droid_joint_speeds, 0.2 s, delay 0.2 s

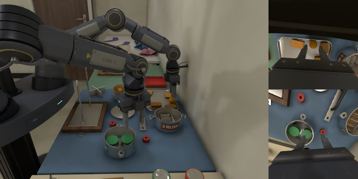R joints -8 67 32 70 -53 68 -82, 545 27 101, 0 0 -100, 70 71 0, 54. L joints 14 62 -5 49 -18 58 11, 651 382 67, 10 4 -99, 34 -94 0, 40. Torso joints 492. Base. Camera 704 -469 502, -27 85 -45, 95 31 1

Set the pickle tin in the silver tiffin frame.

[0.00, 0.07, -0.03, -0.01, -0.02, -0.05, 0.00, 0.87, 0.01, 0.08, 0.00, -0.06, 0.00, -0.01, 0.00, 0.61, 0.000, 0.000, 0.000, 0.00]
